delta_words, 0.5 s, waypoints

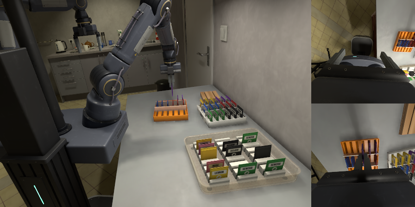R 55 356 1016, 0 100 0, 100 0 -9, 5. L -369 119 1042, 0 100 0, 99 0 -14, 110. Base. Camera 500, -4 41 91, 99 11 0

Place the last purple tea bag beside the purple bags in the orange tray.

R right 1 down 20 tipaway 0 open 1 L right 0 tipaway 0 B500500500
